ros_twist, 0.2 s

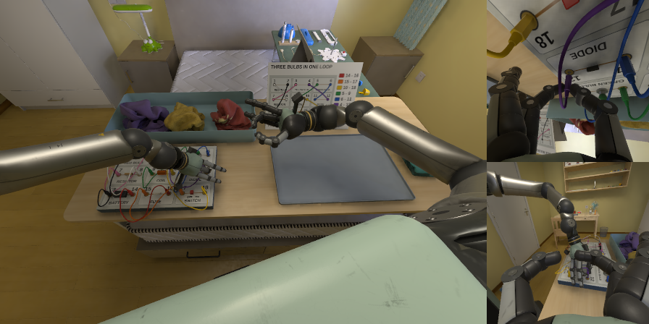R 476 -173 305, 7 100 0, 100 -7 1, 18, tips 0 -19 129, 23 102 129, 0 17 130, -23 99 132. L 563 -11 73, 29 -42 -86, 75 66 -7, 4, tips 0 11 144, 23 -78 146, 0 -11 146, -23 -78 145. Base. Head -19 54. Camera 123 -25 685, 55 -19 -81, -32 -95 0

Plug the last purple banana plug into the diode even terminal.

right_twist: {linear: {x: 0.000, y: 0.000, z: 0.000}, angular: {x: 0.00, y: 0.00, z: 0.00}}
right_gripper: {position: 0.018}
right_thumb: {thumb_x: 0.000, thumb_y: 0.000, thumb_z: 0.000}
right_index: {index_x: 0.000, index_y: 0.000, index_z: 0.000}
right_middle: {middle_x: 0.000, middle_y: 0.000, middle_z: 0.000}
right_ring: {ring_x: 0.000, ring_y: 0.000, ring_z: 0.000}
left_twist: {linear: {x: -0.004, y: 0.000, z: -0.017}, angular: {x: 0.00, y: 0.00, z: 0.00}}
left_gripper: {position: 0.000}
left_thumb: {thumb_x: 0.000, thumb_y: -0.019, thumb_z: -0.015}
left_index: {index_x: 0.000, index_y: 0.000, index_z: 0.000}
left_middle: {middle_x: 0.000, middle_y: 0.027, middle_z: -0.025}
left_ring: {ring_x: 0.000, ring_y: 0.000, ring_z: 0.000}
cmd_vel: {linear: {x: 0.000, y: 0.000}, angular: {z: 0.00}}
head: {pan: 0.00, tilt: 0.00}
